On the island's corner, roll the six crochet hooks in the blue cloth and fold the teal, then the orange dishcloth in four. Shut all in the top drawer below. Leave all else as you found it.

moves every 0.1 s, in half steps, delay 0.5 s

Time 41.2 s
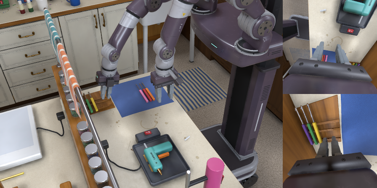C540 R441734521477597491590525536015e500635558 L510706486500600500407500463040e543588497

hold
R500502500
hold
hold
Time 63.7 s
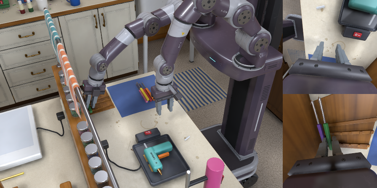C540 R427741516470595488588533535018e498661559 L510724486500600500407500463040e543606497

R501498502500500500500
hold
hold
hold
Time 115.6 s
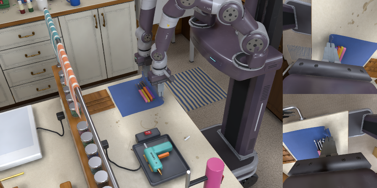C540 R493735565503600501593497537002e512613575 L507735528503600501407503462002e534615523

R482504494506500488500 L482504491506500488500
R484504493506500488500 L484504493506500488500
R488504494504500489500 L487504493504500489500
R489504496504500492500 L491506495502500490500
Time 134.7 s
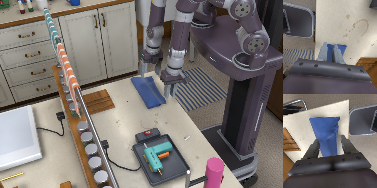C540 R496729559485599496592515537070e521606573 L517729516487599496408487463020e542605517

hold
hold
Le517506499
Le524506498
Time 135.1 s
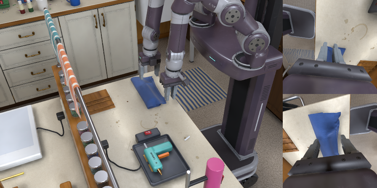C540 R497730554494600497593507537070e521608571 L518730514491600497408490463020e539605515

L502498499e533510499
hold
R501498494500500500503 L507500497
R495500478500500497500 L507500479502500496500
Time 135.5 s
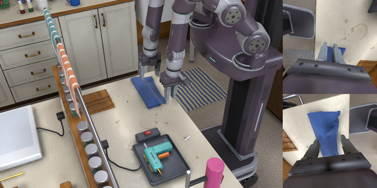C540 R497730555494600496593507537070e521608572 L518730514491599497408490463020e539605515

R488506463502500496500 L506502462504500492500
R485512456503500495500 L502504455505500491500
R485516453502500493503 L504504453504500492500
R485518453501500494500 L505504455502500493500
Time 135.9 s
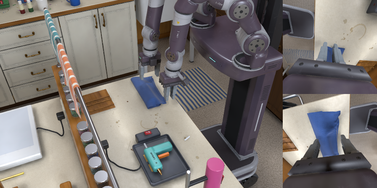C540 R497730554494600496593507537073e521608571 L518729513490599497408490463020e544606515

R489516460502500496500 L506504462502500493500
R495508478
hold
R501498502 L501498502
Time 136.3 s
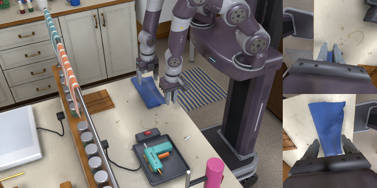C540 R494733545499600498593502537076e519613566 L518730504496600500407497462020e540606507

hold
hold
hold
hold
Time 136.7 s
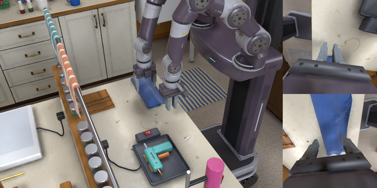C540 R492735539501600500593499537076e517617562 L518731499499600501407500462020e540607503

R500498503
hold
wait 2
R503508500
R503516500
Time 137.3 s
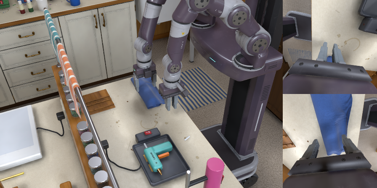C540 R492735540501600499593500537076e517617562 L518731499499600501407500462020e540607503

R502520499
R502520499
R503520500
R503518500
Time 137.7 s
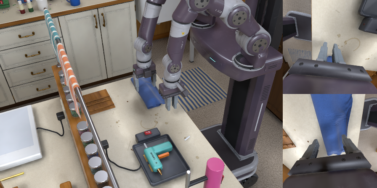C540 R492736540501600499593500537076e517617562 L518731499499600501407500462020e540607503

R501512502501498502500
hold
hold
hold
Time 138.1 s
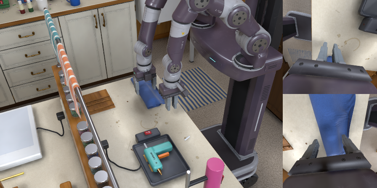C540 R492740539501600499593500537076e515621561 L518731499499600501407500462020e540607503

R503500500
R501502502
R501506502
R501506502
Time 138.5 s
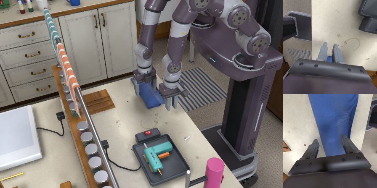C540 R492742539500600500593500538076e515622560 L518731499499600501407500462020e540607503

R501506502500502500500
R501506502
R501504502
hold
hold
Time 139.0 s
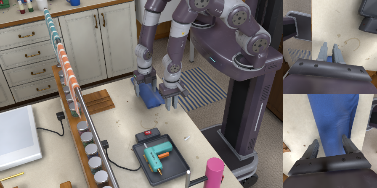C540 R492743539500600500593500538076e515623560 L518731499499600501407500462020e540607503

R502498499498500501497
hold
hold
R501498502500500500497
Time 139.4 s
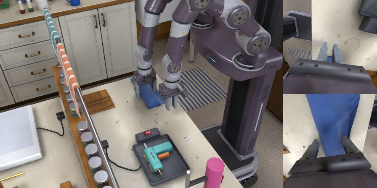C540 R492744540500600500593500537076e514624560 L518731499499600501407500462020e540607503

hold
R501500502500500500497
hold
R501498502500500500497
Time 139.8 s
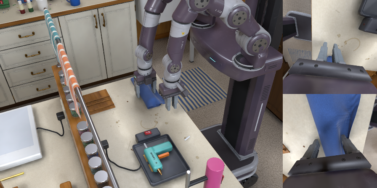C540 R492744539500600499593501537073e515624560 L518731499499600501407500462020e540607503

hold
R501498502500500500497
hold
R503498500500500500497
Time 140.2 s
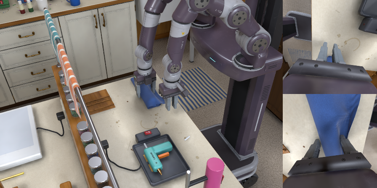C540 R492745539500600499593500537067e514624559 L518731499499600501407500462020e540607503

hold
hold
hold
R501498502500500500497
